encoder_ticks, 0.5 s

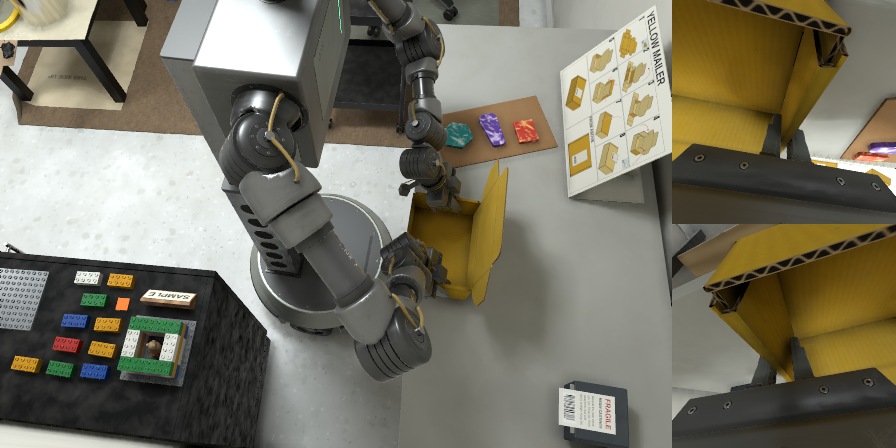R joints 60 41 -125 112 -9 -64 -54, 425 -254 847, 53 -1 -85, 4 100 1, 19. L joints 33 8 -85 91 -13 -83 -83, 432 -24 848, 53 0 -85, 2 100 1, 9. Torso joints 906. Base. Camera 330 -662 2101, -14 39 -91, 98 19 -7
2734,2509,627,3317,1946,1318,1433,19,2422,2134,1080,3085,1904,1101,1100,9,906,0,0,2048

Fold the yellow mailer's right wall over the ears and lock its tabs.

2725,2554,618,3322,2061,1376,1344,7,2421,2138,1083,3092,1898,1111,1094,0,905,0,0,2048
